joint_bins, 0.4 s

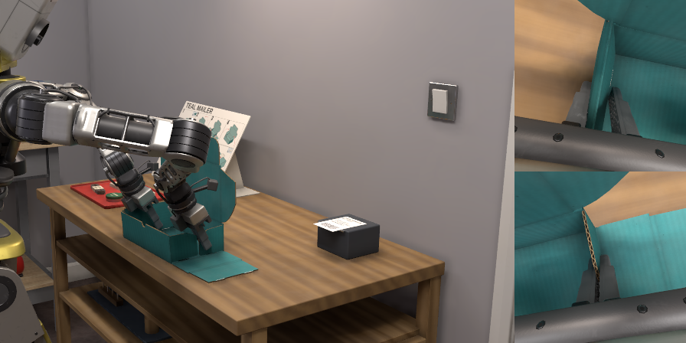R joints 81 43 -115 111 -140 60 -92, 462 -169 834, 47 0 -88, 1 -100 0, 2. L joints 82 23 -118 107 -139 68 -76, 447 71 828, 49 1 -87, 1 -100 -1, 24. Torso joints 438. Base. Camera -422 -1636 1423, 56 79 -23, 82 -58 1

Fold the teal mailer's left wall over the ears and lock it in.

128 128 128 128 128 128 128 0 129 133 126 131 126 126 127 20 128 128 128 128
